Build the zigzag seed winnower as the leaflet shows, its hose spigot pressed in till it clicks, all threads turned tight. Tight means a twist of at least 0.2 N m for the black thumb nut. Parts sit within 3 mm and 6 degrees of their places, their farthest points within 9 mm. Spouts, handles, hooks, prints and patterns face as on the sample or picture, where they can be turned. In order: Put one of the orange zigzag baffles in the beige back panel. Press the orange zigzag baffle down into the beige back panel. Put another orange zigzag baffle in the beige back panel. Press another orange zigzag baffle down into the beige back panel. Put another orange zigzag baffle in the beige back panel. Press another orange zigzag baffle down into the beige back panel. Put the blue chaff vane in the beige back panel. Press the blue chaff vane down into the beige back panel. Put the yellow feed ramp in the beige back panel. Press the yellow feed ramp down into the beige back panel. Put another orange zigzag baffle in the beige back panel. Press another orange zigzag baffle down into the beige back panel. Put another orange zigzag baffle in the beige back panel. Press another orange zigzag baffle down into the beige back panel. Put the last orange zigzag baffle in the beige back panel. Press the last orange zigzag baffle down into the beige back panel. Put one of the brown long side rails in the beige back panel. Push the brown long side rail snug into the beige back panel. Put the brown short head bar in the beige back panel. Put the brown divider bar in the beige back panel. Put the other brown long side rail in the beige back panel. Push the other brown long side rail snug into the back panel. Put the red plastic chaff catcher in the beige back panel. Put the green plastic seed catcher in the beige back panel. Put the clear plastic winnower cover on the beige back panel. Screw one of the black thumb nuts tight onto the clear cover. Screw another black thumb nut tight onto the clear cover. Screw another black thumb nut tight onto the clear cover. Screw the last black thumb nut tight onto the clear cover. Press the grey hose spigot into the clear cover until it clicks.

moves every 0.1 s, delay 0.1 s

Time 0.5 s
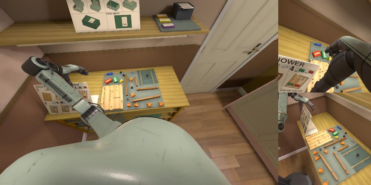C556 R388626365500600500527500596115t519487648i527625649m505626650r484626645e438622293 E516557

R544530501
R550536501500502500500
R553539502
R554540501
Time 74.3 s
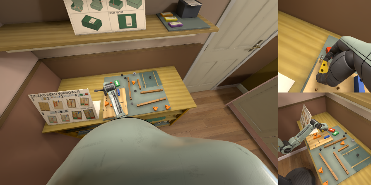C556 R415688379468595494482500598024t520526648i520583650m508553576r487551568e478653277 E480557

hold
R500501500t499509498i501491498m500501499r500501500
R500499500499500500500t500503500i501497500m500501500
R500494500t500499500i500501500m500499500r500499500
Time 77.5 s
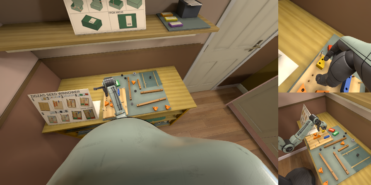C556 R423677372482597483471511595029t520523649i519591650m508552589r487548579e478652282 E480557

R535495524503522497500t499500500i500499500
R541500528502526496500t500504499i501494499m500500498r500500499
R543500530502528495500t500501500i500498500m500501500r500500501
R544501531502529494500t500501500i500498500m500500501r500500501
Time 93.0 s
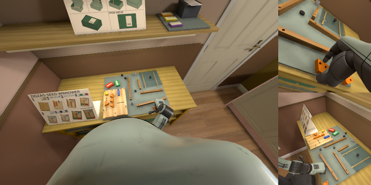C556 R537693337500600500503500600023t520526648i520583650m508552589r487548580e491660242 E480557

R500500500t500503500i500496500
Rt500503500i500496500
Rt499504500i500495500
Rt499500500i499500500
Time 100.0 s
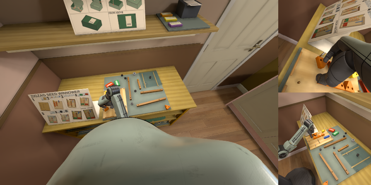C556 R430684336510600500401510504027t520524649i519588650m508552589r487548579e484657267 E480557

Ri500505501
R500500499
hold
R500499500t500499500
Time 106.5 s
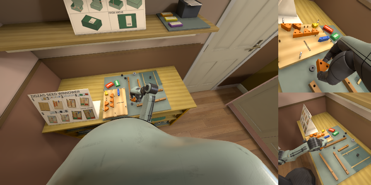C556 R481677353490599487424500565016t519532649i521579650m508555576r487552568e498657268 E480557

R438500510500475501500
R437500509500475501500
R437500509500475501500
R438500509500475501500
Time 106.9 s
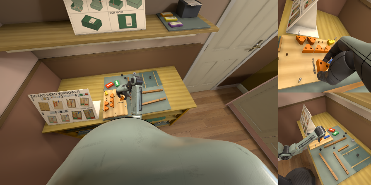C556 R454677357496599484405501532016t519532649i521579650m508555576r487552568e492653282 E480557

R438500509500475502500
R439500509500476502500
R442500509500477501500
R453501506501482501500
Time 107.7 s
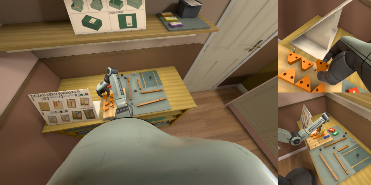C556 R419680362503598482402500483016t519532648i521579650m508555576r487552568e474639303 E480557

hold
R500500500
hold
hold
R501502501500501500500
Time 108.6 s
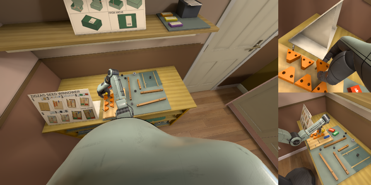C556 R420684363502598483401500486016t519532648i521579650m508555576r487552568e475640302 E480557

R499510499t502513497
R499509499
R500508500
R500506500
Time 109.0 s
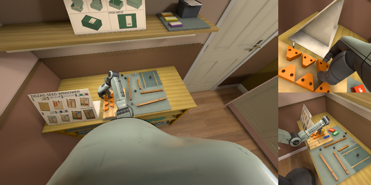C556 R419687363502598482401500486016t520532649i521579650m508555576r487552568e475641301 E480557

R500504500
R500503500
hold
hold
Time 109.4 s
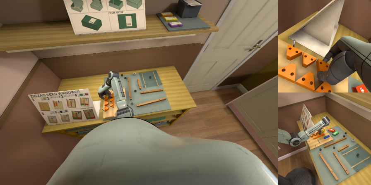C556 R419688363502598483401500486016t520532649i521579650m508555576r487552568e475641301 E480557

hold
Rt501506499i501493499
R500499500500500499500t500499500i500499500
R500495500i500501500
R500490500t500499500
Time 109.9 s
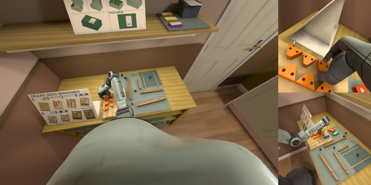C556 R419688362503598483401500486019t520530649i521581651m508555576r487552568e475641301 E480557

R502481500501502499500i500501500
R504477499501504498500t500499500
R509482499500509495500t500495500i499505500m500499504r500498503
R512490499500512493500t500494500i499507500m500498508r500499506
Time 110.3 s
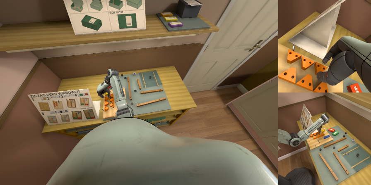C556 R422680362506598483400504493021t520529649i520583650m508554577r487552568e475642300 E480557

R511499499500511494500m500498509r500499506
R508505499500509495500m500499508r500499507
R505508500500505497500m500500506r500498505
R501510500m500500503r500498505
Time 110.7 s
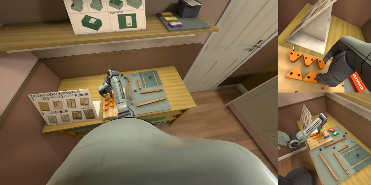C556 R426681362510598483401512506027t520524649i520589650m508552587r487549577e476644297 E480557

R500513500m500500502
R500515500
R500516500
R501518499i499501500
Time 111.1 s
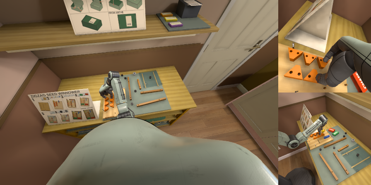C556 R425684363509598483401510506026t520524649i520586650m508552589r487548580e476644297 E480557

R502519499i499503500
R503517499i499505501
R503507499
R503498499i498507502
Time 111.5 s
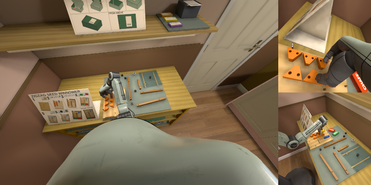C556 R425685363508598483401509506026t520524649i520586649m508552589r487548580e477645296 E480557

R502497499
R500498500
hold
hold
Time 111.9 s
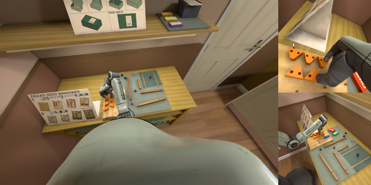C556 R426684362510598483401511506028t520524649i519591650m508552589r487548580e477645296 E480557

R507494500499503500500i500498500
R517487499499506500500i501497500
R531482498499510501500
R545481498498515502500
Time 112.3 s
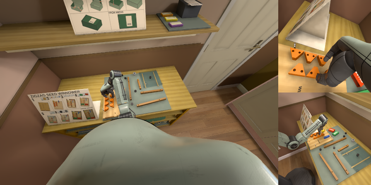C556 R433679362508598481402511515027t520524649i520589650m508552589r487548580e481646294 E480557

R555488497497518502500
R559496497497520502500
R561500497498520503500
R561500497498520503500
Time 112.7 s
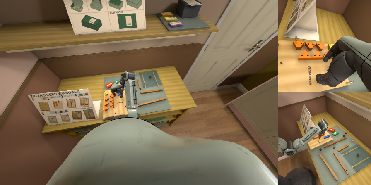C556 R457675360497597477410507543027t520524649i520589650m508552589r487548580e492651285 E480557

R561500496498521502500
R562501496498521502500
R561502496498520503500
R561501497499520503500
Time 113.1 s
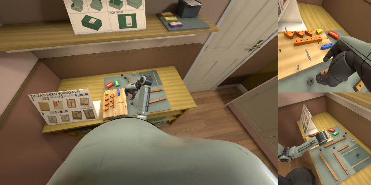C556 R484675358484596478427504569027t520524649i520589650m508552589r487548580e501654277 E480557

R561501497499520502500
R561501496499520502500
R561501495500520503500
R560501495500520503500
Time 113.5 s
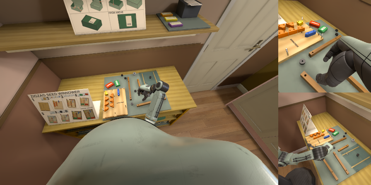C556 R510675357473595484451501587027t520524649i520589650m508552589r487548580e508655272 E480557

R553501496500518502500
R544500497500515501500
R529500498500509500500
R515500499500505500500
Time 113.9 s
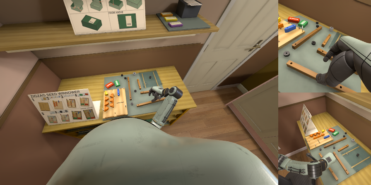C556 R528675355467594490472500596027t520524649i520589650m508552589r487548580e512655270 E480557

hold
hold
hold
hold
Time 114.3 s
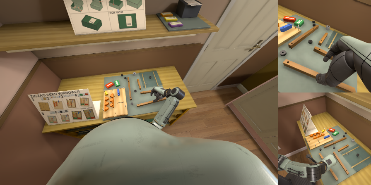C556 R530675355467594491473500596027t520524649i520589650m508552589r487548580e512655269 E480557

hold
Rt499496501i500505501m499500505
R500500500t499485502i501515501m498507526
Rt500473501i504527501m498534552
Rt500470498i508527499m501561552
Rt500478497i506517498m503560532
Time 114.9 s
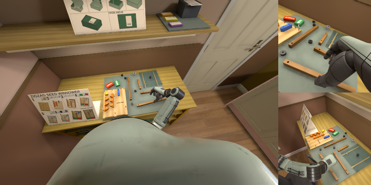C556 R530675355467594491473500596068t519503651i523612652m507568631r487548580e512655269 E480557

Ri504509497m501538509
Ri504505499m501520501
Ri503503499m500510499
R500501500t500501500i502496500m500498499
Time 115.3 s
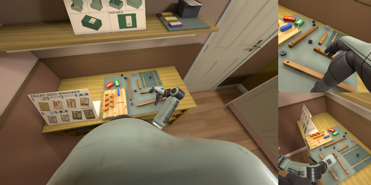C556 R530675355467594491473500596115t519488648i530625649m508623651r487548580e513655269 E480557

R501503500t500504501i500492501m500490499
R501507501t500507501i500490501m500488500
R500516501t500510500i500490500m500489500
R500523500t500511500i500489500m500490500
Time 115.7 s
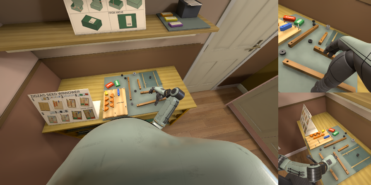C556 R530678356467594491473500596102t519493649i531615650m508613650r487548580e512655269 E480557

R500521499t500511500i500489500m500489500
R500514500t500510500i500490500m500489500
R500507500t500511500i500489500m500489500
Rt500511500i500489500m500489500
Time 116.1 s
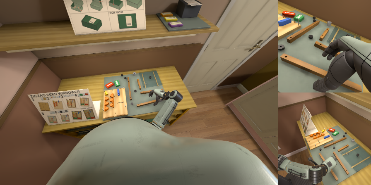C556 R530686356467594491473500596075t519507649i531601650m508600650r487548580e511656267 E480557

Rt500511500i500489500m500489500
R500500500t500511500i500489500m500490500
Rt500510500i500495500m500495500
Rt500504500i500499500m499500500
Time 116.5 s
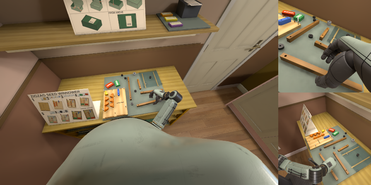C556 R530686356467594491473500596047t519520649i531587650m508586650r487548580e511656267 E480557

Rt501502500i500497500m500498500r500500499
Ri500498500m500499500r500500501
Rt500503500i500498500r500500501
Rt500503500i500498500m500499500r500501500
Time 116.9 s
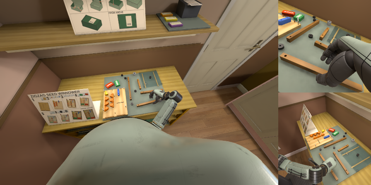C556 R530686356467594491473500596042t520524649i531585650m508585650r487548580e511656267 E480557

Rt499500500i500499500m500500501r500500499
Rt500502500m500500501
R499502500t500502500i500498500m500498500
R499509500t500505500i500495500m500494499
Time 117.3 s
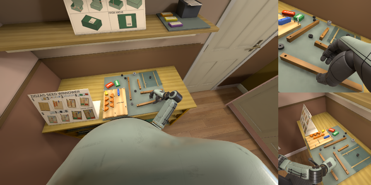C556 R530686356467594491473500596038t520526649i531584650m508585650r487548579e511656267 E480557

R499515499t500505500i500495500m500494499r500500501
R499516499t500505500i500495500m500495500
R500513500t500504500i500495500m500495500
R500509501t500504500i500495500m500495500
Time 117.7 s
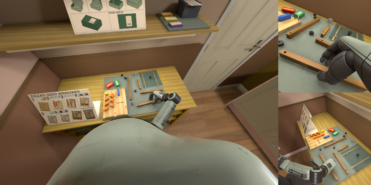C556 R529693355467594491473500596026t520532649i531577650m508577650r487548580e510656266 E480557

R500505500t500504500i500494500m500495500
Rt500505500i500494500m500495500
Rt500505500i500494500m500495500
Rt500505500i500499500m500495500
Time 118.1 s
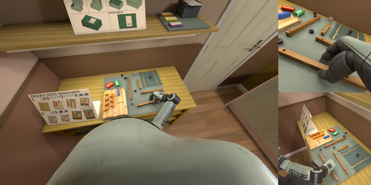C556 R530694355467594491473500596016t520536649i531571651m508571650r487548580e510656266 E480557

Rt500502499i500498499m500499499
Rt501511497i499494498m500496498r500500498
Rt501519494i498489497m499492496r500500496
R500499500t502524492i498488496m499490495
R500493500t502523492r500500496e500493500
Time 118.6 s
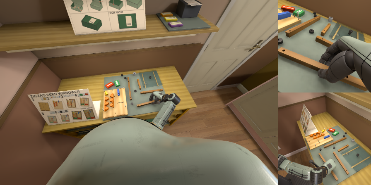C556 R529694355467594491473500596013t519538649i531570650m508570650r487548577e510656265 E480557

R500485500t503523492i498487495m499489495r500500497e500484500
R500479500r500500497e500479500
R500478500r500500497e500479500
R500481500e500480500
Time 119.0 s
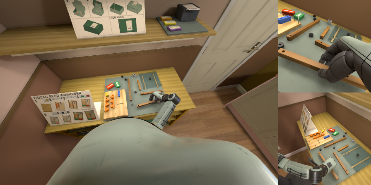C556 R530694355467594491473500596012t519538648i531569650m507570649r487548573e510656266 E480557

R500488500r500501497e500486500
hold
Rr500501497
hold
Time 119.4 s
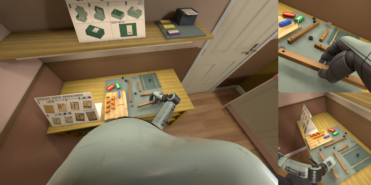C556 R530694355467594491473500596012t519538648i531569650m507570649r487550570e509656265 E480557

hold
R495493500500503500500r500502499
R489486500500508500500
R479477500500515500500
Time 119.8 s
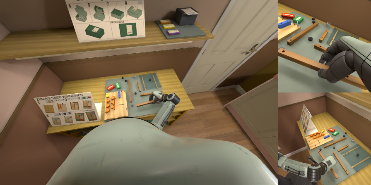C556 R527691355467594493479500598012t519538648i531569650m507570649r487551568e507657263 E480557

R470471500500522500500
R464476500500526500500
R463485500500526500500
R466493500500525500500
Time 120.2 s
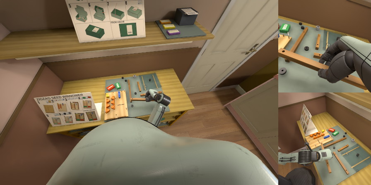C556 R513682356467594505515500599012t519538648i531569650m507570649r487552568e497660251 E480557

R469497501501523501500
R470499501501522501500
R471500500500521500500
R472500501500520500500
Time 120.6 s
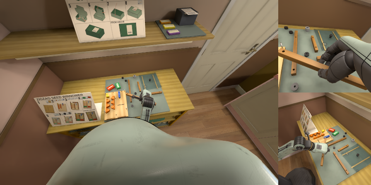C556 R500681357471594516548500588012t519538648i531569650m507570649r487552568e493660240 E480557

R473500501500519501500
R474500501500519501500
R473500501500520501500
R473500501500520500500
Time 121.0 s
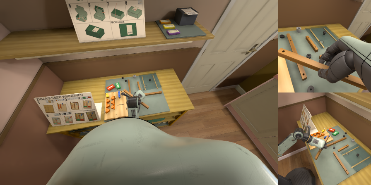C556 R488681358476594524572500570012t519538648i531569650m507570649r487552568e494660240 E480557

R471500501500520500500
R469500501500522501500
R468500502500523501500
R467500502499523500500
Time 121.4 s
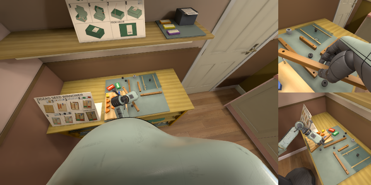C556 R475681359486594532591499542012t519538648i531569650m507570649r487552568e491660251 E480557

R469501502499522500500
R477504502499516501500
R487509501499509501500
R496512500499504501500
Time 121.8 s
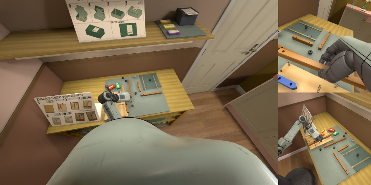C556 R465683359494594534598499518012t519538648i531569650m507570649r487552568e483658261 E480557

R500512500
R501507500
hold
hold
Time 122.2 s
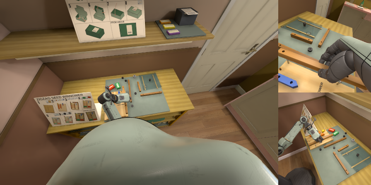C556 R465686359494594534598500517012t519538648i531569650m507570649r487552568e483658261 E480557

hold
R501502499500501500500
R501504500500502500500
R500505500500502499500
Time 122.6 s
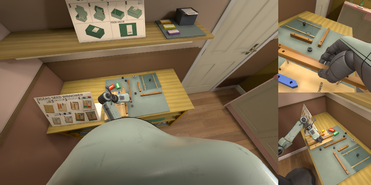C556 R465687359494594534599500516012t519538648i531569650m507570649r487552568e483658261 E480557

R500505500
R500505499501501500500
R500506499
R500507500
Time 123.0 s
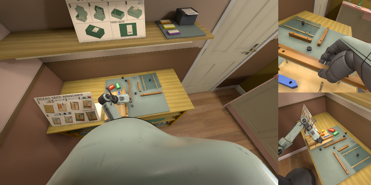C556 R465690359496594535599499514012t519538648i531569650m507570649r487552568e483658261 E480557

R500507500
R500505500i497486495m500490496
hold
hold
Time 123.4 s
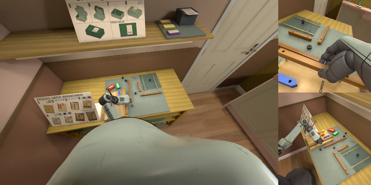C556 R465692359496594535599499514012t519538648i531569650m508570650r487552568e483658260 E480557

hold
R500502500
R500506501
R500507501
R500506500
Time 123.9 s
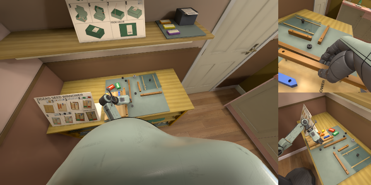C556 R465694359496594535599499514012t519538648i531569650m508570650r487552568e484658260 E480557

R500506500
R500507500
R500508500
R500509500
